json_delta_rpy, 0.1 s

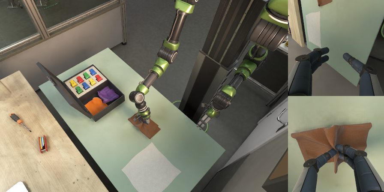R 511 -65 891, 0 -1 -100, 4 -100 1, 0, tips 0 -8 144, 12 7 146, -12 8 146. L 285 233 977, 67 0 -74, -74 0 -67, 35, tips 0 27 146, 12 -26 147, -12 -25 147. Base. Camera 928 346 2084, -39 -39 -83, -74 67 3

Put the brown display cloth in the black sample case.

{"right": {"position": {"x": 0.0, "y": 0.0, "z": 4.2}}}
